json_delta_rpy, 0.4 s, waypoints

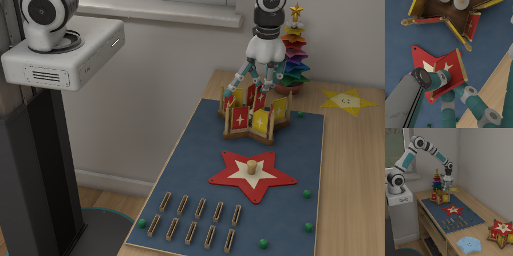R 597 109 975, 0 4 -100, 86 -52 -2, 3, tips 0 -10 147, 102 -33 138, 6 7 147, -6 7 147, -106 -34 136. Base. Camera 691 -1012 1561, -21 81 -54, 97 25 0

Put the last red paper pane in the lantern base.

{"arm": {"position": {"x": 8.0, "y": 39.2, "z": -0.2}, "rotation": {"roll": 0.6, "pitch": -1.5, "yaw": 26.1}, "grip": 0.00, "thumb": {"thumb_x": 0.0, "thumb_y": 4.0, "thumb_z": -2.0}, "index": {"index_x": -0.3, "index_y": 0.2, "index_z": 0.2}, "middle": {"middle_x": -3.9, "middle_y": -3.7, "middle_z": -2.7}, "ring": {"ring_x": 3.9, "ring_y": -3.6, "ring_z": -2.7}, "little": {"little_x": -0.9, "little_y": -0.2, "little_z": -0.7}}, "base": {"forward": 0.1, "left": 0.0, "turn_left": 0.0}}
